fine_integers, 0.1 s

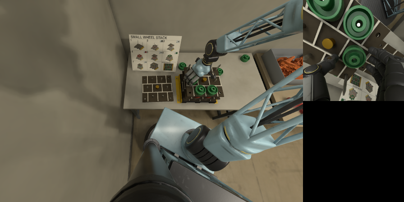R 503 129 192, -1 1 -100, -84 55 1, 91, tips 0 -56 176, 30 51 178, 0 58 178, -30 53 178. Base. Camera -12 228 868, 29 15 -95, 45 -89 0
50302,12918,19174,14954,-27572,-193,9126,0,-5647,17568,3034,5067,17761,0,5809,17817,-3034,5307,17793,0,0,0

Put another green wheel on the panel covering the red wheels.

51990,12314,22170,14509,-27964,-188,10538,0,-6312,17565,3034,5967,17750,0,6440,17813,-3034,5973,17786,-11,-2,2
